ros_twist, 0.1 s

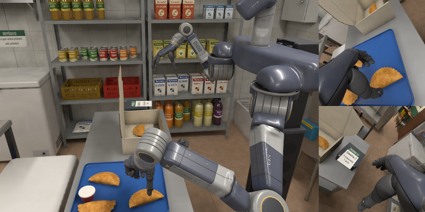R 308 -468 1149, 0 0 -100, 100 0 0, 96, tips 15 -12 123, 21 106 124, 4 106 125, -13 107 122, -28 104 102. L 462 224 970, -1 1 -100, -29 96 2, 66, tips 15 -6 124, 24 -87 126, 6 -87 125, -10 -41 66, -22 -39 60. Base. Camera 480 814 1496, -10 -91 -41, -99 11 0

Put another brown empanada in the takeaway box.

right_twist: {linear: {x: -0.002, y: -0.006, z: -0.002}, angular: {x: 0.00, y: 0.00, z: 0.00}}
right_gripper: {position: 0.096}
right_thumb: {thumb_x: 0.000, thumb_y: 0.000, thumb_z: 0.000}
right_index: {index_x: 0.000, index_y: 0.000, index_z: 0.000}
right_middle: {middle_x: 0.000, middle_y: 0.000, middle_z: 0.000}
right_ring: {ring_x: 0.000, ring_y: 0.000, ring_z: 0.000}
right_little: {little_x: 0.000, little_y: 0.000, little_z: 0.000}
left_twist: {linear: {x: -0.001, y: -0.002, z: -0.010}, angular: {x: 0.00, y: 0.00, z: 0.00}}
left_gripper: {position: 0.068}
left_thumb: {thumb_x: 0.000, thumb_y: 0.010, thumb_z: 0.000}
left_index: {index_x: 0.000, index_y: -0.011, index_z: 0.000}
left_middle: {middle_x: 0.000, middle_y: -0.014, middle_z: 0.000}
left_ring: {ring_x: 0.000, ring_y: 0.000, ring_z: 0.000}
left_little: {little_x: 0.000, little_y: 0.000, little_z: 0.000}
cmd_vel: {linear: {x: 0.000, y: 0.000}, angular: {z: 0.00}}
